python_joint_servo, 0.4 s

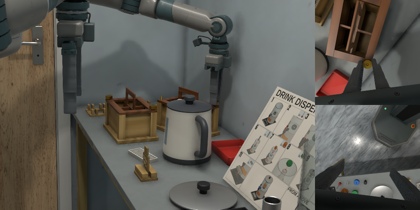R joints 83 43 -75 139 -86 100 -104, 406 -176 309, 0 0 -100, -35 94 0, 128. L joints 63 67 -75 77 82 -78 -1, 580 601 127, -1 0 -100, 18 98 0, 24. Torso joints 776. Base. Camera 860 -1141 597, -26 93 -27, 96 28 3
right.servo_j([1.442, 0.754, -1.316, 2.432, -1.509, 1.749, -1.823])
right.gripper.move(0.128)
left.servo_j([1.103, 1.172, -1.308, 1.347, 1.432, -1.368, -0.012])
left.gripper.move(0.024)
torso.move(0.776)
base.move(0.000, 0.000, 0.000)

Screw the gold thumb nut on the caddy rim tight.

left.servo_j([1.082, 1.171, -1.276, 1.345, 1.427, -1.377, 0.485])
left.gripper.move(0.037)
